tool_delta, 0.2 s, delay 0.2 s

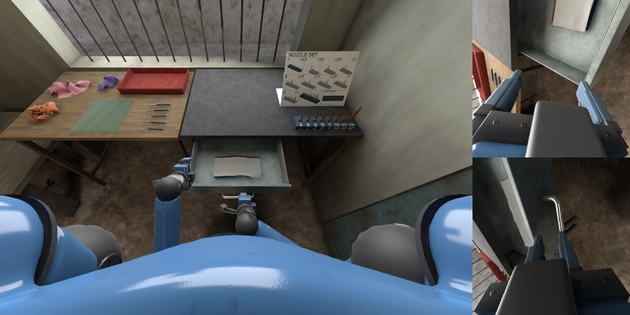R 34 729 228, 0 77 64, 0 64 -77, 27. L -209 630 324, 0 75 66, 0 66 -75, 94. Base. Head 0 58. Camera 1547, 0 85 53, 100 0 0

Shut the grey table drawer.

R506519528502500500500 L500500500 B500500500
